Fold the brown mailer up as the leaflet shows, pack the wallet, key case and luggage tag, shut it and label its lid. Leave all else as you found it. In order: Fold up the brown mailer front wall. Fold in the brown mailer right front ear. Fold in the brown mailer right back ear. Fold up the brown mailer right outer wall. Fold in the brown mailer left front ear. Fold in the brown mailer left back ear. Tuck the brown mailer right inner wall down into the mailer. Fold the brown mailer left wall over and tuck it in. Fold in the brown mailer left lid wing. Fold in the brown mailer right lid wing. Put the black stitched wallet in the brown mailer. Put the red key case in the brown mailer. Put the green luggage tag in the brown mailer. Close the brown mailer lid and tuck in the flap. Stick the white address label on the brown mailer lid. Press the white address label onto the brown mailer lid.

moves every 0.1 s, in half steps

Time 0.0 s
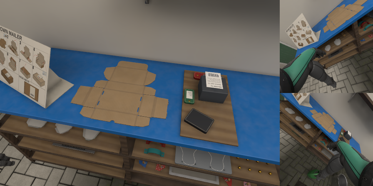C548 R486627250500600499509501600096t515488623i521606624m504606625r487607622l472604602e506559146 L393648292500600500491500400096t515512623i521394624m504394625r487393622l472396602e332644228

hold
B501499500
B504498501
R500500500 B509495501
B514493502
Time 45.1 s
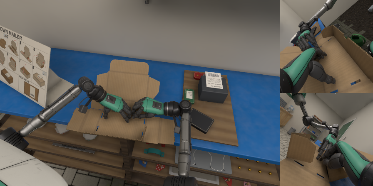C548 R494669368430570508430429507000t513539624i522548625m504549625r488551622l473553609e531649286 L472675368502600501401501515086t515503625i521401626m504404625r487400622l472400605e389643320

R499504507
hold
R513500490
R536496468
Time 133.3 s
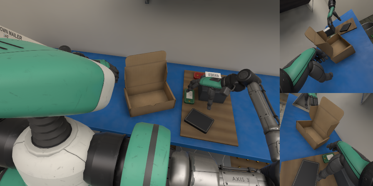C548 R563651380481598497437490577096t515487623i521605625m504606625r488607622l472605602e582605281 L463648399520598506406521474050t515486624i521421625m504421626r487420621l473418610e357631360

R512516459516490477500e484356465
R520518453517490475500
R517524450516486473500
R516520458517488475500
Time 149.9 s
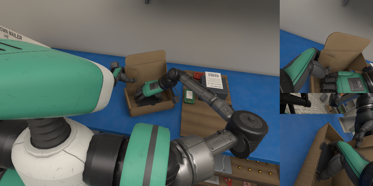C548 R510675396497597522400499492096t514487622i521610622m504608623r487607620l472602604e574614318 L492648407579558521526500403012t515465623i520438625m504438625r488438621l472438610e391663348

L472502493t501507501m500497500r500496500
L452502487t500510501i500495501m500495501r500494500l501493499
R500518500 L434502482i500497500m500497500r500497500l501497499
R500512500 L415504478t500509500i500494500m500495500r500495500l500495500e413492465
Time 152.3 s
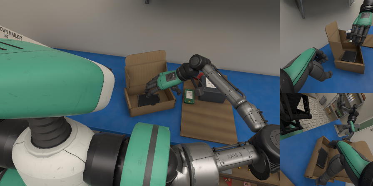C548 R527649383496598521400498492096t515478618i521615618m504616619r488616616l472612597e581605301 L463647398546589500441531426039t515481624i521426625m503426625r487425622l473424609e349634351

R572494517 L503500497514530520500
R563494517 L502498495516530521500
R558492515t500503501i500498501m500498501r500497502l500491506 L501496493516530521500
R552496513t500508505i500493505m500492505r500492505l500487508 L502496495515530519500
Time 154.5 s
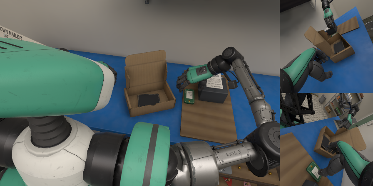C548 R555648390497598521400498496073t515502625i521591625m504591625r488592622l472594608e580605303 L462647396520598508408521467039t515481624i521426625m503426625r487425622l473424609e355629359

R542498514499542503500
R540500515499542503500
R537500518499542503500
R535498523499542503500
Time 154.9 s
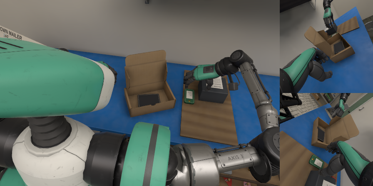C548 R563648393501598520403496525073t515502625i521591625m504591625r488592622l472594608e581605299 L462647396520598508408521467039t515481624i521426625m503426625r487425622l473424609e355629359

R533496529499542503500
R529496530501540502500e501494497
R525498535500540500500e500494504
R521496536498542501500e499494507
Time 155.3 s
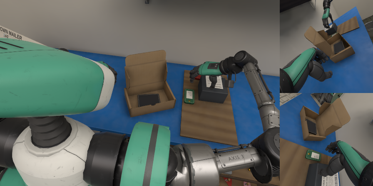C548 R570647399505598518414495551073t515502625i521591625m504591625r488592622l472594608e581604299 L462647396520598508408521467039t515481624i521426625m503426625r487425622l473424609e355629359

R516496539499542503500e499496512
R514496540501540502500
R512498541501540502500
R511496543499540503500
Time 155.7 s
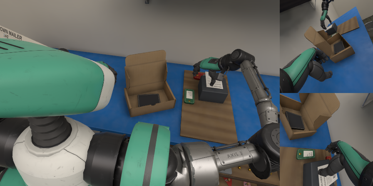C548 R573647407508598515432495574073t515502625i521591625m504591625r488592622l472594608e580604302 L462647396520598508408521467039t515481624i521426625m503426625r487425622l473424609e355629359

R509496542498542501500
R509496542498542501500
R509496542500540500500
R511496543501540502500
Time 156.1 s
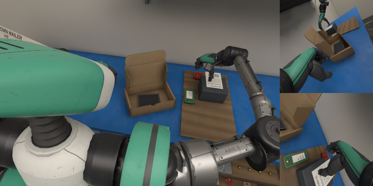C548 R575646416511599511456495590073t515502625i521591625m504591625r488592622l472594608e579604307 L462647396520598508408521467039t515481624i521426625m503426625r487425622l473424609e355629359

R509496542501542502500
R509496542499542503500
R509496542498542501500
R509496544498540501500
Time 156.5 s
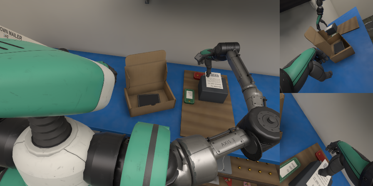C548 R577646423512599507480495598073t515502625i521591625m504591625r488592622l472594608e577603314 L462647396520598508408521467039t515481624i521426625m503426625r487425622l473424609e355629359

R509496542498540501500e480486547
R510498541501540502500
R510502541501542502500
R509510540499542503500
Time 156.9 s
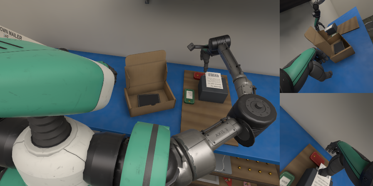C548 R579646432512599503508496600073t515502625i521591625m504591625r488592622l472594608e572601323 L462647396520598508408521467039t515481624i521426625m503426625r487425622l473424609e355629359

R509518538498542501500
R509524533500538500500
R506532523500526500500
R503536516500514500500
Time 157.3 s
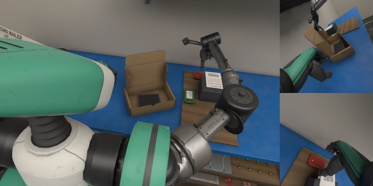C548 R581650439511599499535497594073t515502625i521591625m504591625r488592622l472594608e566602332 L462647396520598508408521467039t515481624i521426625m503426625r487425622l473424609e355629359

R502536508
R499532503
R502524499
R500516500
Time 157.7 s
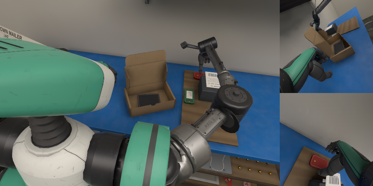C548 R581657441511599498538497592073t515502625i521591625m504591625r488592622l472594608e565604334 L462647396520598508408521467039t515481624i521426625m503426625r487425622l473424609e355629359

R500508500
hold
hold
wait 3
R501498497
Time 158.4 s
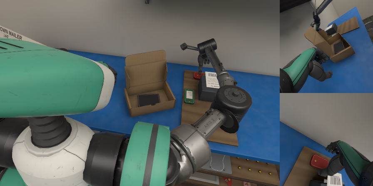C548 R581658441511599498538497592073t515502625i521591625m504591625r488592622l472594608e565605334 L462647396520598508408521467039t515481624i521426625m503426625r487425622l473424609e355629359

hold
hold
R500498500
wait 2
R502522504500496500500
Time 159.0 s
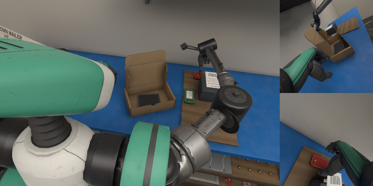C548 R581658441511599498538497592073t515502625i521591625m504591625r488592622l472594608e565605334 L462647396520598508408521467039t515481624i521426625m503426625r487425622l473424609e355629359

R503546507500494500500e491514509
R503564505500492500500e492520510
R502562504500492500500
R502552499
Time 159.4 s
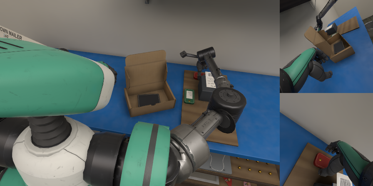C548 R581669442511599499534498594073t515502625i521591625m504591625r488592622l472594608e564609335 L462647396520598507408521467039t515481624i521426625m503426625r487425622l473424609e355629359

R500536500
R500518500
hold
Rt501501500
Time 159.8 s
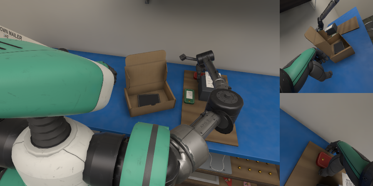C548 R581673442511599499533498594074t514502625i521591625m504591625r488592622l472594608e563611336 L462647396520598508408521467039t515481624i521426625m503426625r487425622l473424609e355629359

hold
Rt501504500i500495500m500494500r500495500l500495502
Rt501509500i500489500m500489500r500489500l500489502
Rt501511500i500489500m500488500r500488500l500488501
Rt501512500i500489500m500488500r500488500l500490500
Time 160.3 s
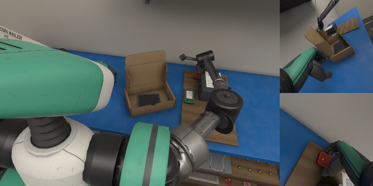C548 R581673441511599498533498594059t514505624i521580626m504580625r488581622l473581610e563611336 L462647396520598508408521467039t515481624i521426625m503426625r487425622l473424609e355629359

Rt501512500i500488500m500488500r500488500l500491499
Rt501512500i500495500m500495500r500495500l500496500
Rt501507500i500494500r500495500l500496500
Rt501506500i500499499m500499499r500495500l500495500
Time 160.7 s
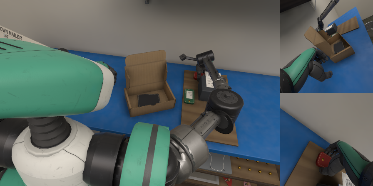C548 R581673442511599499533498594049t514509624i521572626m504574626r488572622l473574609e563611336 L462647396520598508408521467039t515481624i521426625m503426625r487425622l473424609e355629359

Rt502511500i500496499m500497499r500498500
Rt502516499i500495499m500496499r500498499
R500498500r500497499
R500488500t501518498i500493499m501495499r500498499l500497500
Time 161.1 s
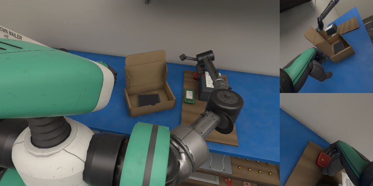C548 R581673441511599498533498594047t514510624i521571625m504572625r487572622l473570609e563611336 L462647396520598508408521467039t515481624i521426625m503426625r487425622l473424609e355629359

R501460502m501494499
R500420500i500491498
R499416498m500492498
R499448498
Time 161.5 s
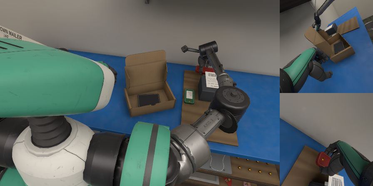C548 R581661442511599499533497594046t515511624i521572625m504573626r487570621l473568609e564606334 L462647396520598508408521467039t515481624i521426625m503426625r487425622l473424609e355629359

hold
hold
R500500500
R499494498
